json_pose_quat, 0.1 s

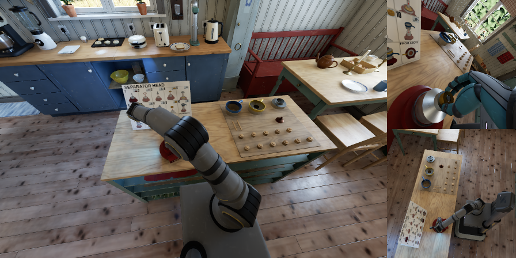R 441 216 165, 0 0 -100, 4 -100 0, 23, tips 9 21 104, 21 55 105, 6 57 106. Base. Head -8 52. Camera 15 148 725, 61 -9 -79, -15 -99 0
{"arm": {"position": [0.441, 0.216, 0.165], "rotation": [0.002, -1.000, -0.021, -0.001], "gripper": 0.023, "thumb": [0.009, 0.021, 0.104], "index": [0.021, 0.055, 0.105], "middle": [0.006, 0.057, 0.106]}, "base": [0.000, 0.000, 0.000], "head": [-0.148, 0.908]}

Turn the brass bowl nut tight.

{"arm": {"position": [0.439, 0.217, 0.165], "rotation": [0.002, -1.000, -0.019, 0.000], "gripper": 0.024, "thumb": [0.009, 0.020, 0.104], "index": [0.021, 0.056, 0.105], "middle": [0.005, 0.058, 0.106]}}
